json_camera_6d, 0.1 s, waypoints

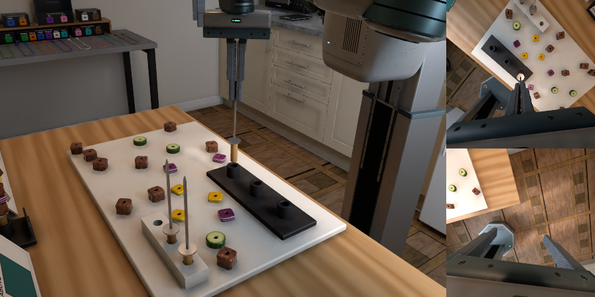R -82 -433 1286, -1 89 46, -17 -45 88, 128. L 26 -117 811, -1 89 46, -99 -6 9, 3. Base. Camera 496, 1 -89 -46
{"right": {"position": [-0.082, -0.433, 1.286], "rotation": [-0.986, 0.069, -0.153, -0.167, -0.450, 0.877], "gripper": 0.128}, "left": {"position": [0.026, -0.117, 0.811], "rotation": [-0.107, 0.454, -0.885, -0.994, -0.057, 0.091], "gripper": 0.003}, "base": [0.000, 0.000, 0.000]}

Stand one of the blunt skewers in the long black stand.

{"right": {"position": [-0.082, -0.433, 1.286], "rotation": [-0.985, 0.071, -0.156, -0.171, -0.452, 0.876], "gripper": 0.128}, "left": {"position": [0.026, -0.095, 0.822], "rotation": [-0.116, 0.450, -0.885, -0.993, -0.062, 0.099], "gripper": 0.000}, "base": [0.000, 0.000, 0.000]}
